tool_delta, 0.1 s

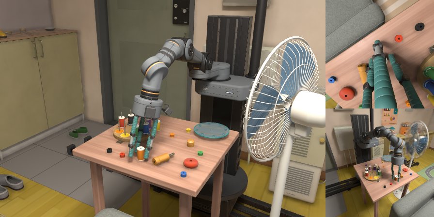R -87 516 905, -20 96 -18, -93 -13 33, 48. Base. Camera 550, 0 36 93, 100 0 0

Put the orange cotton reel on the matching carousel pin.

R500500501500500500500
